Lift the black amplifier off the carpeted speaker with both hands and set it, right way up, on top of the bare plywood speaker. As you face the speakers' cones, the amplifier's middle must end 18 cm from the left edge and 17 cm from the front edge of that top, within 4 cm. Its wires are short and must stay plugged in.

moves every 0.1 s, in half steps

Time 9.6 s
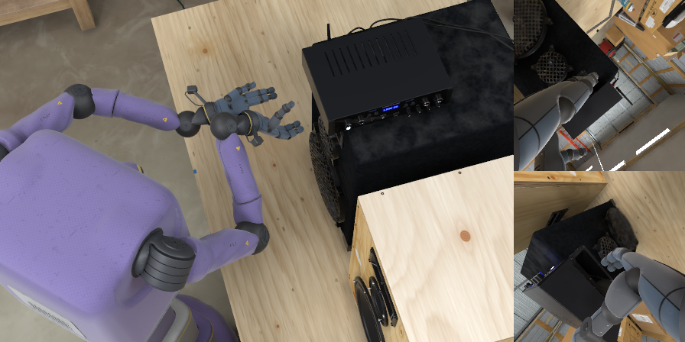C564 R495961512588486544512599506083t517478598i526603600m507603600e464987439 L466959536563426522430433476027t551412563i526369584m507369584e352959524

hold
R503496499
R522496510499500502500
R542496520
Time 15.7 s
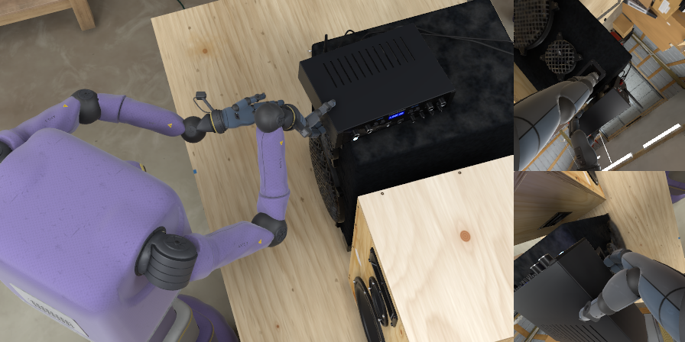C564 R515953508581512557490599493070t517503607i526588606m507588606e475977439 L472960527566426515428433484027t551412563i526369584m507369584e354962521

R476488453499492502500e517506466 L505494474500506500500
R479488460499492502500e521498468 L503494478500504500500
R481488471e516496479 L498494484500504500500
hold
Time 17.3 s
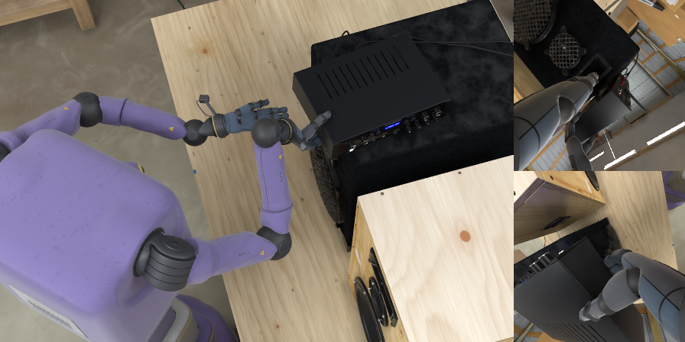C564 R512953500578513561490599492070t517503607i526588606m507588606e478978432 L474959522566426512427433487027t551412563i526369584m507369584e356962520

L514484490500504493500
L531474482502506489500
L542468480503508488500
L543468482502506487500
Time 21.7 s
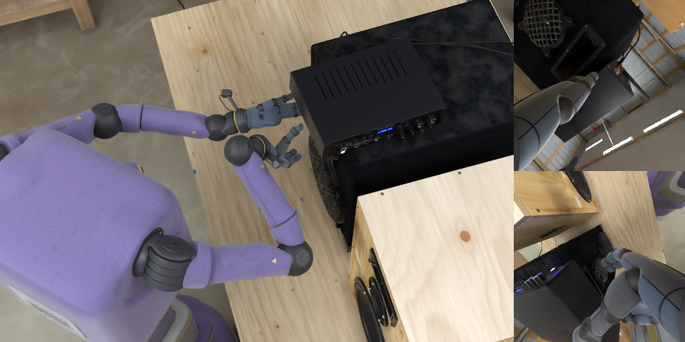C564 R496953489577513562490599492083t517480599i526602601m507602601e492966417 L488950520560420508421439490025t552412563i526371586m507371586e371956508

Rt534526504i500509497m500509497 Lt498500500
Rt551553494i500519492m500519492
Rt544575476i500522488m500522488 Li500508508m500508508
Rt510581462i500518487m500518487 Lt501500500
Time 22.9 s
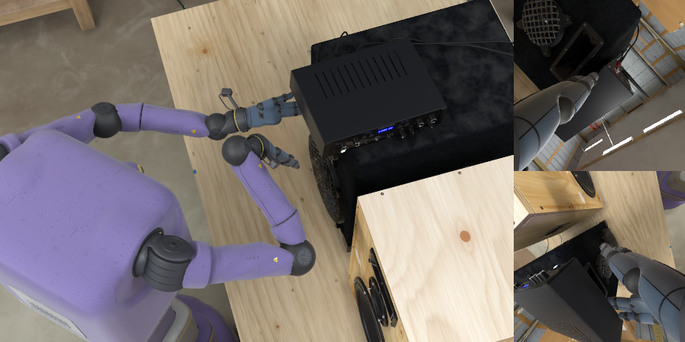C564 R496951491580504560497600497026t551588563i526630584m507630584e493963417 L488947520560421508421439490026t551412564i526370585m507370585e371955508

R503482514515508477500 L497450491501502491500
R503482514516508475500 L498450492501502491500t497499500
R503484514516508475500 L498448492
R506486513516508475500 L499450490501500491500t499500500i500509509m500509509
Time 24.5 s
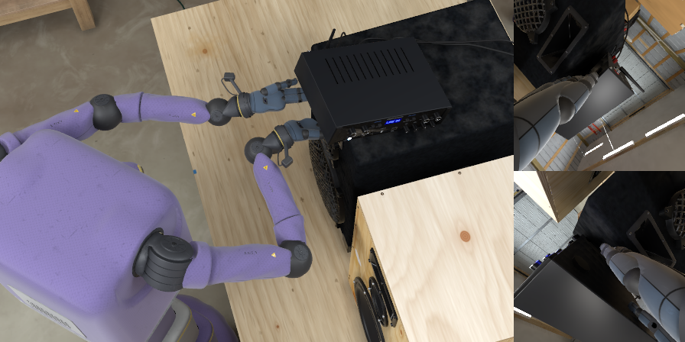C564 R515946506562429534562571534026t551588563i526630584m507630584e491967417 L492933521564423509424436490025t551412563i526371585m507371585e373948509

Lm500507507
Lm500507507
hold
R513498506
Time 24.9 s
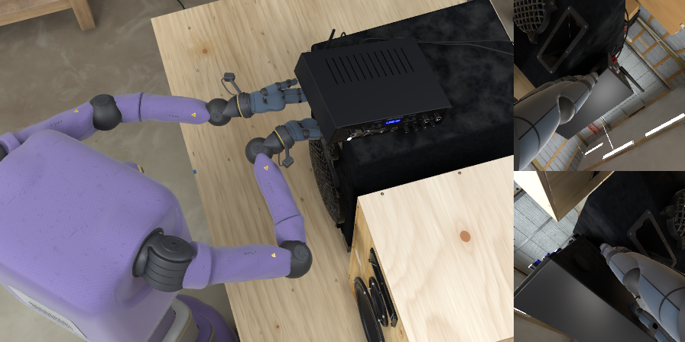C564 R515946506562429534562571534026t551588563i526630584m507630584e491967417 L492933521564423509424436490026t551412563i526370584m507370584e373948509

R542500520500498500500 Lm500508508
R561502531 Li500508509m500508509
R566504534500498500500
R566504534
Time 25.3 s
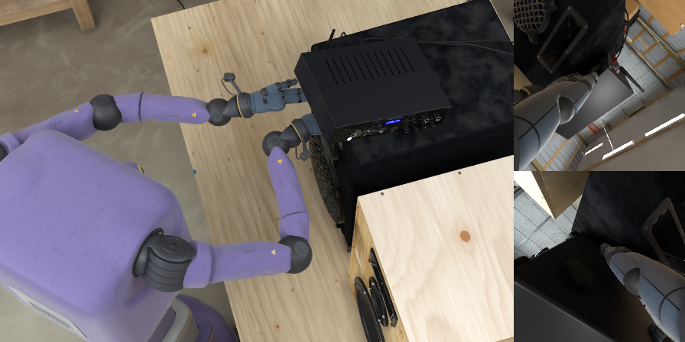C564 R527947512562429535562571535026t551588563i526630584m507630584e491966420 L492933521564423509424436490026t551412563i526370584m507370584e373948509

R566502534499498502500
R562500533
R557500530500498500500
R546500525
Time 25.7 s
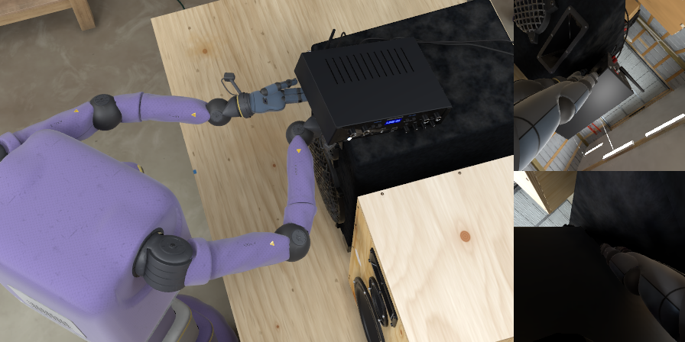C564 R542948520561429535561571535026t551588563i526630584m507630584e490964427 L492933521564423509424436490026t551412563i526370584m507370585e373948509

R534498517
R518496509t499501500
R505494503
Rt500501500
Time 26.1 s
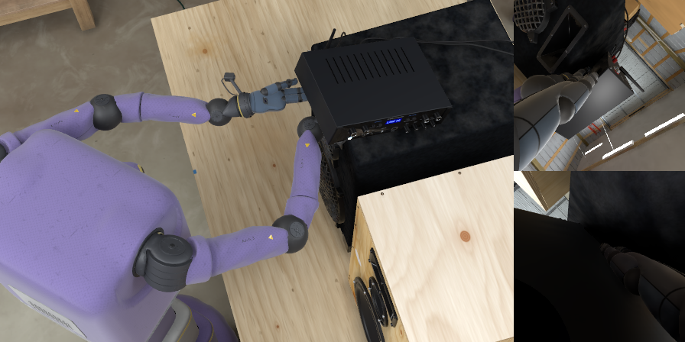C564 R548949523561430536561571535026t551588563i526630584m507630584e489963431 L492933521563423509424436490025t551412563i526370585m507371585e373948509

hold
Rt501500500
R495492497501500498500t499500500
R495488497502500497500
R495484497503500492500t497501501 Lm500507507
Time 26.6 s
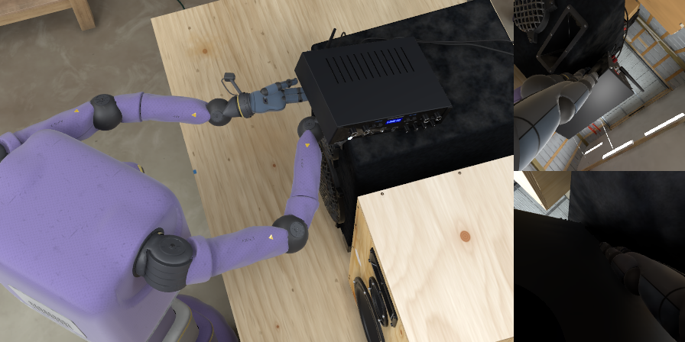C564 R548948523560428535562570536026t553588562i526630584m507630584e489963431 L492932521563423509424436490025t551412563i526371585m507371586e373948509

R495480497505500489500t495501501 Li500507507
R494476498505500489500t498500502
R494472498505500489500t499499502
R494468498504500486500 Lm500505505
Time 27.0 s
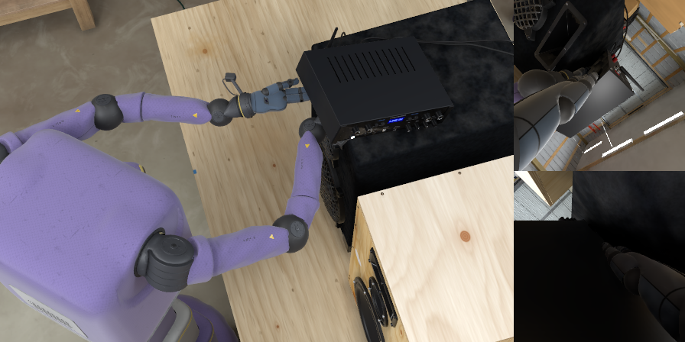C564 R548947523556424532566565538027t550590561i526632581m507632581e488963431 L493932520562422509423437490024t551412563i526372586m507372586e373948509

R492464497505500484500i500497503m500497503
R492458497504500483500t501498503 Li500505505
R492456497505500482500i500496505m500495507
R492460495505500482500t501497504i500495507m500493509 Lm500499500
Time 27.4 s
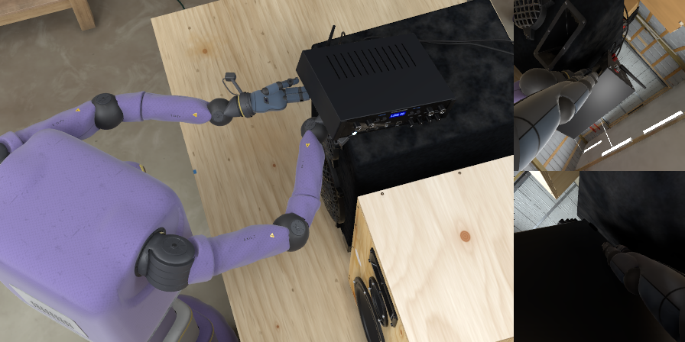C564 R547944523550419530571558540029t550590561i526635577m507635577e488963432 L492931521562422509422438490024t551412563i526372586m507372586e373948509

R491464496507500483500m500492510 Lm500499499
R492464495507500483500t501497505i500493509m500491512 Li500504505m500499499
R491464496505500484500t500497505i500493510
R489468498503500488500t500497505i500492511m500490513 Li500506506
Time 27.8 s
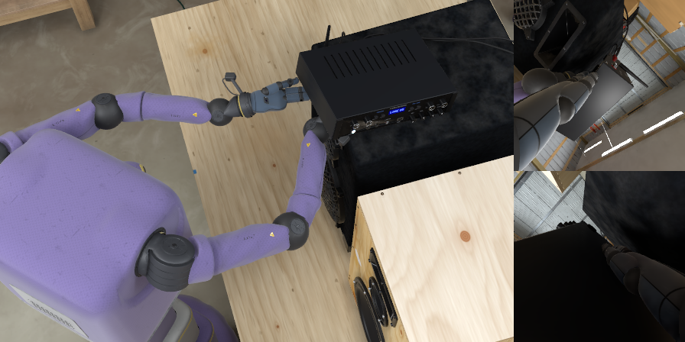C564 R547941523545415528574553541030t549589562i526634578m507635578e488962432 L492931521562422509423438490027t551412563i526368582m507368582e372948509

Rt502496505i500492511m500489513 Li500505506m500501501
Ri500491512m500491511 Li500506506
R491478496503500492500t503497504i500490512m500490512 Li500506507m500502502
Ri500490512m500490512 Li500507508
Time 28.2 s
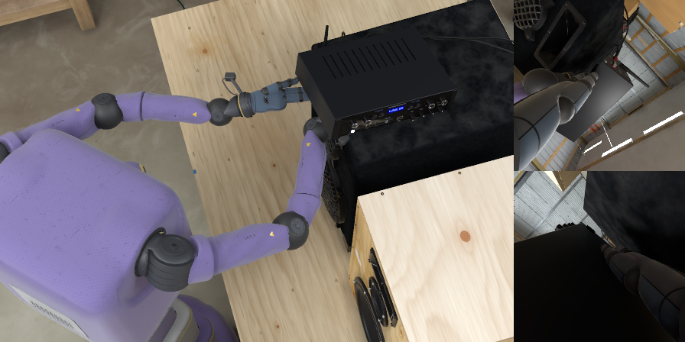C564 R547941523544415528575552541029t550588564i526633581m507633581e488962433 L492932521562422509423437490028t551412563i526368581m507368581e372948509

Ri500489513m500489512 Li500509510
Rt502497504i500489513m500489513
Ri500488513m500488513 Li500509510m500502503
Rt503497503i500489512m500489512 Li500509510
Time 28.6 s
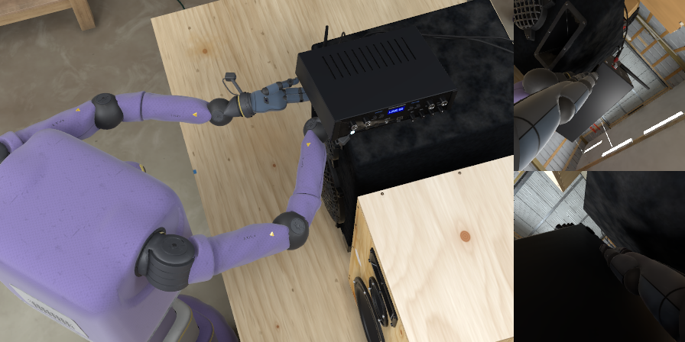C564 R547941523544415528575552541027t550588565i526631584m507631584e488962433 L493932521562422509423437490027t551412563i526369582m507369582e372948509

Rt503497502i500489511
Rt504497502m500490510 Li500510511
Rt503497502m500490510 Li500511511
Ri500489511m500489511 Li500511511
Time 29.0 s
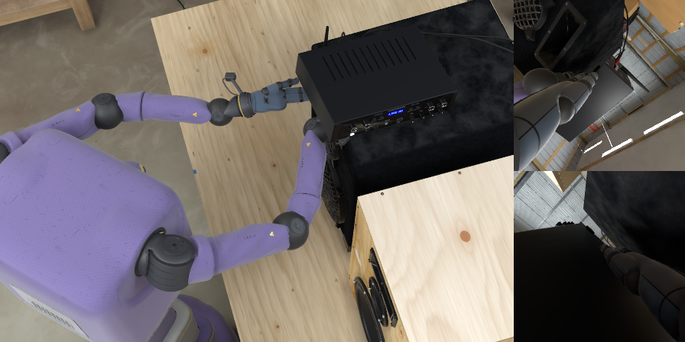C564 R547941523544415528575552541026t550588565i526630585m507630585e488962433 L493932521562422509423437490027t551412563i526369583m507369583e372948509

Rt504498501 Li500511511
Rt503499501
Li500511511
Rt503498502m500490510
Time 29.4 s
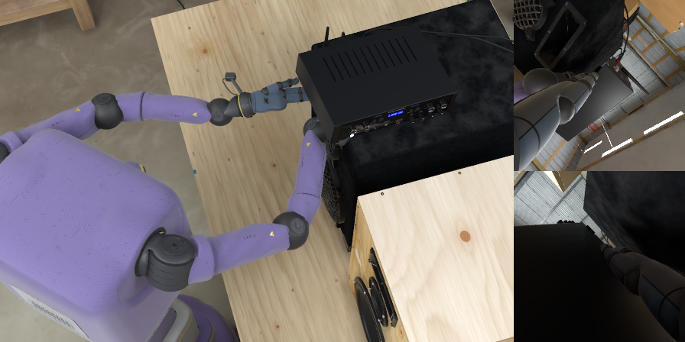C564 R547941523544415528575552541026t551588564i526629585m507629585e488962433 L493932521562422509423437490026t551412563i526369584m507369584e372948509

Ri500490510 Lm500501502
Li500512511
Rt504497502
Rt503498501
Li500512511m500501502
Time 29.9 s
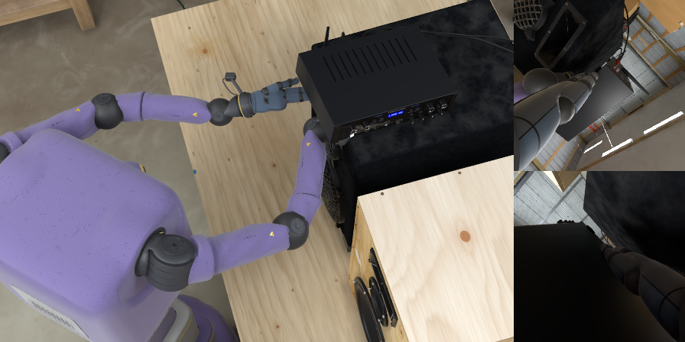C564 R547941523544415528575552541026t551588564i526629585m507629585e488962433 L493932521562422509423437490026t551412563i526370584m507370584e372948509

Rt503498501m500490509
hold
Rt503498501i500490509m500491509
hold
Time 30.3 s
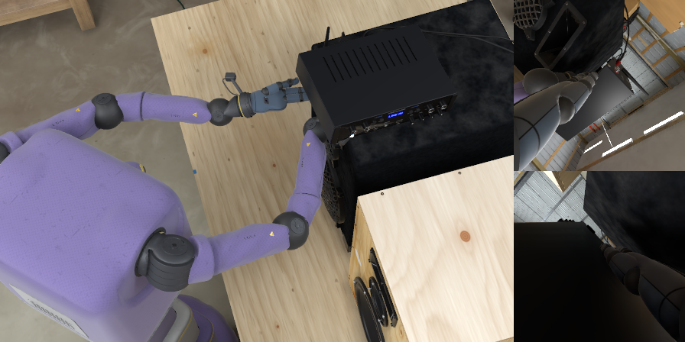C564 R547941523544415528575552541026t551588563i526629585m507629585e488962433 L493932521562422509423437490026t551412563i526370585m507370585e372948509

Ri500490510
Rt502498502m500490510
R491476496
R489470495505500489500 L485486490502500494500
R487462491507500486500 L482482488502500489500
R486456481510502485500 L480480480502502487500
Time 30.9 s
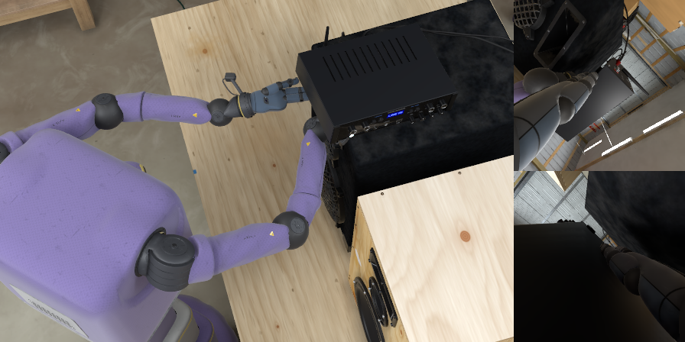C564 R547939522543413526576550541026t551588563i526630584m507630584e488962433 L492931520561421508422439490026t551412563i526370585m507370585e372948509

R485452469511502483500 L478478471503504485500
R485452457511504483500t501499501 L480478465503506488500m500501501
R488456449510506485500i500489511m500490511 L483480460502508489500m500501501
R489464447509506487500 L484482459502508489500
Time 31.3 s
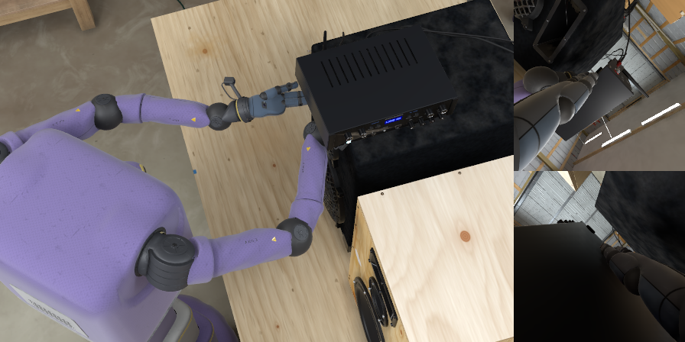C564 R546934514539410520580544541026t551588563i526630584m507630584e490962427 L491929515557418505418443492025t551412563i526371585m507371585e372949510

R490468446506508487500t503498501 L485482457501510491500i500511510
R490472446505508489500 L487484458500510493500
R490474446505508489500i500490511e511490472 L487484461500508493500i500512510m500501501
R489476447504508491500t504498501m500490510 L486486460500508493500
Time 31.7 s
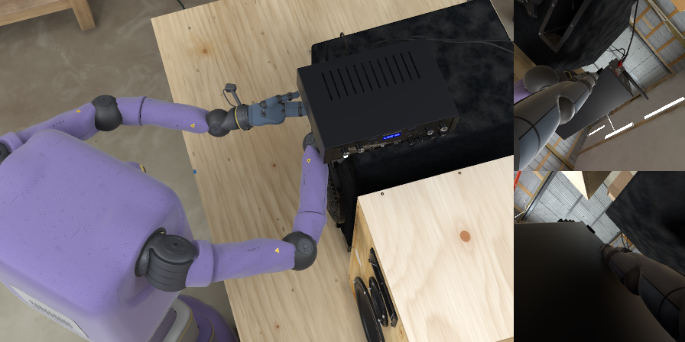C564 R545933503538409517583541537026t551588563i526630585m507630585e493962419 L491928508555417501417445498025t551412563i526371585m507371585e372950509

R490476446504510491500i500491510m500491509 L486486460501508496500i500512511m500502502
R488476445504510491500i500490510m500490510 L486486460501508496500
R488476445502508489500t502498501 L485486461500508493500
R487478446502508489500t501498501i500491510m500491509 L485486461499510494500m500501502
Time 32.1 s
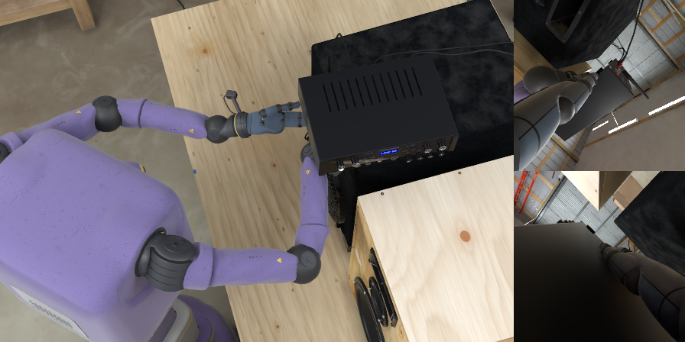C564 R545932492539409514586541531027t552588563i526630585m507630585e495961410 L490928500555416497416445503024t551412563i526371585m507371585e372950509

R487480446504510491500t502498501i500490510m500490509 L485486461501510496500e509488494
R487480451504510491500t504498501 L485486464501508496500e509488494
R488480456502508489500t499499502i500490510m500490510 L486488467499506494500i500512511
R489482466502506489500t498500502i500490510m500490510 L484488473499504494500i500511511
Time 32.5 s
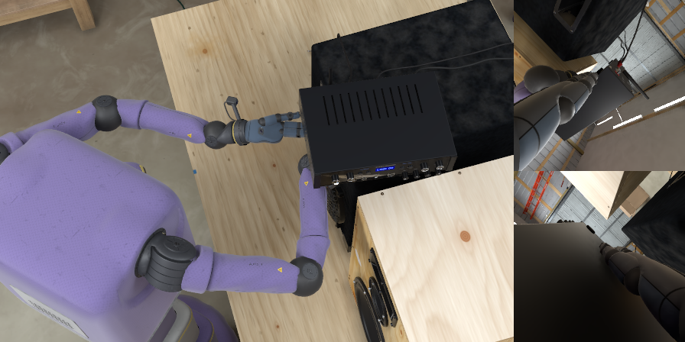C564 R543932482539409511588541525027t553587563i526630585m507630585e496960402 L490928493555417494417445508025t551412563i526371585m507371585e372949509

R489480473t497500502i500490510 L485486478499504494500
R489482483t497500502 L487488487i500511511m500500501
Rt496500502 Li500510510
R491480499t499499501
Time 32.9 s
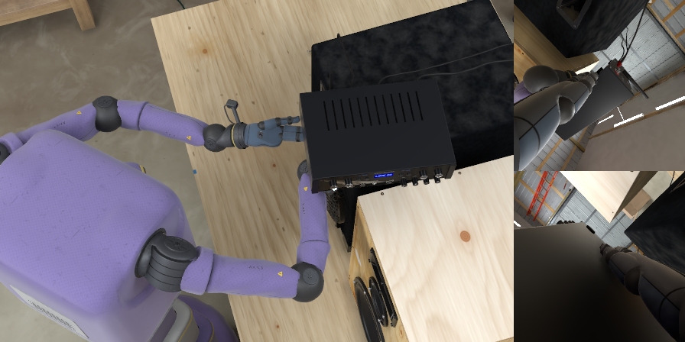C564 R543932479539409510588541524027t551587564i526630584m507630584e496959400 L489928491554416493417445509025t551412563i526370585m507370585e372950509

Rt498500501 Li500510510m500500501
Rt495501501 Li500510510m500499500
hold
Li500509510
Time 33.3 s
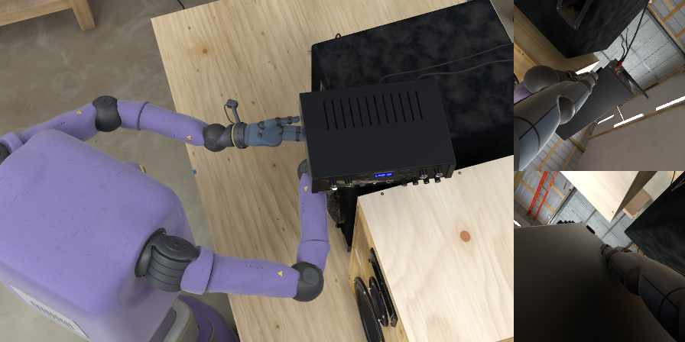C564 R543932479539409510588540524026t549588563i526630584m507630584e496959400 L489928491555416493417445509026t551412563i526370584m507370584e372950509

Rt499500501
Li500511511m500501501
Li500512512m500502502
Rt499500501i500490511 Li500512511
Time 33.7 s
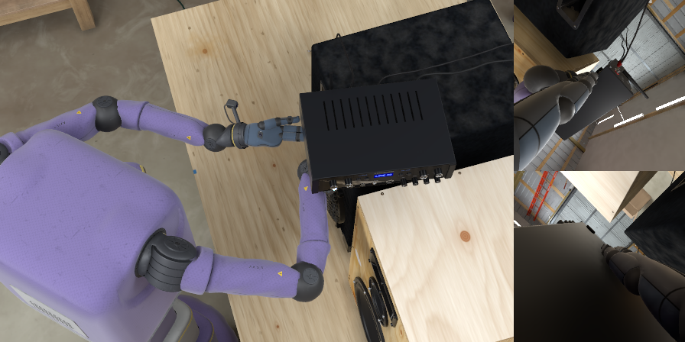C564 R543932479539409510588540524026t549588563i526630584m507630584e496959400 L489928491554416493417445509026t551412563i526370585m507370585e372950509

Li500510510m500500499
Rt498500501m500490511 Lm500500499
hold
Rt497500501 Li500511511m500501501
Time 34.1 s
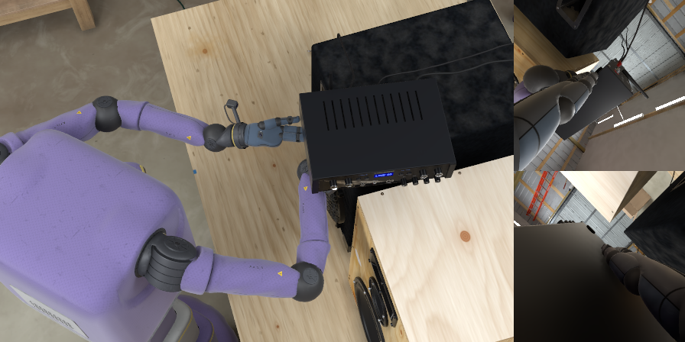C564 R543932479539409510588540525026t549589563i526630584m507630584e496959400 L489928491554416493417445509026t551412563i526370584m507370584e372950509

Rt498500501i500491510m500491510 Lm500501502
Ri500490510m500490510
Ri500489511
hold
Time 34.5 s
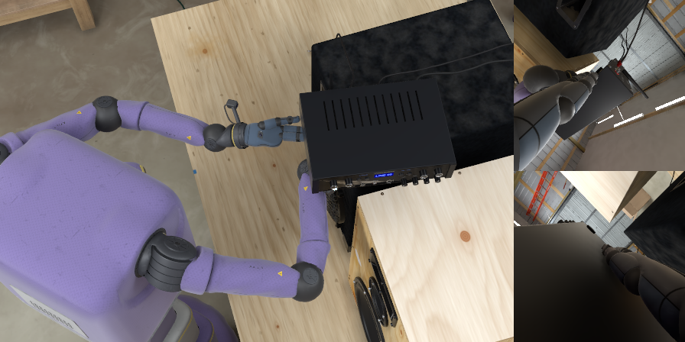C564 R543932479539409510588541525026t548589563i526630584m507630584e496959400 L489928491554416493417445509026t551412563i526370584m507370584e372950509

Li500511511
Ri500489511m500489511
Ri500488511
hold
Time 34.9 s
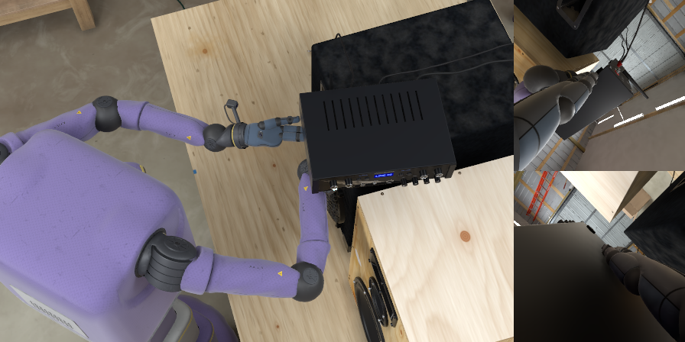C564 R543932479539409510588541524025t548589563i526630584m507630584e496959400 L489928491554416493417445509026t551412563i526370584m507370584e372950509

hold
Rm500489511
Ri500488511 Li500511510
Ri500488512
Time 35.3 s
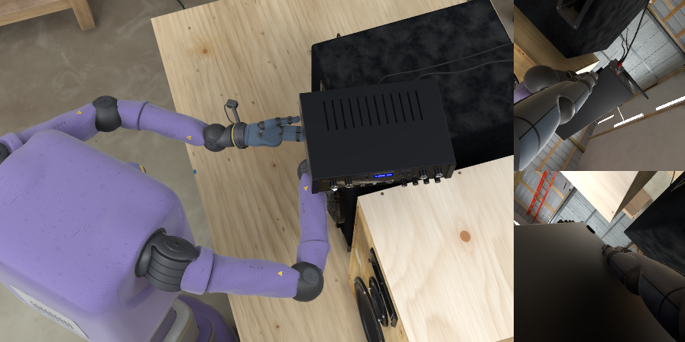C564 R543932479539409510588541524025t548589563i526630585m507630585e496959400 L489928491554416493417445509026t551412563i526370584m507370584e372950509

Rm500488511
hold
Lm500501501
hold
